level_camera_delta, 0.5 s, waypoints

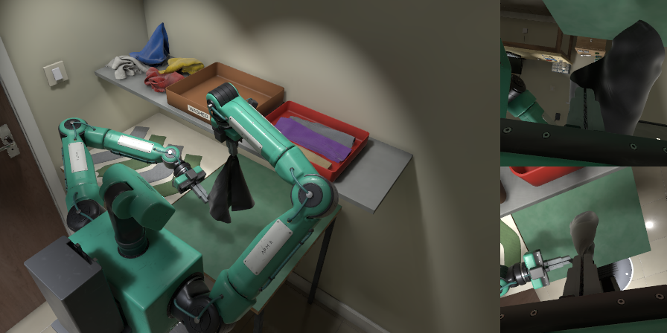R -30 747 931, 13 98 13, 68 1 -73, 2. L -127 985 946, 66 37 -66, 71 -2 70, 2. Base. Camera 1960, 2 66 75, 100 -3 0

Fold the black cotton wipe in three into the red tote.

R513507484500500500498 L477480523519493515498 B500500500
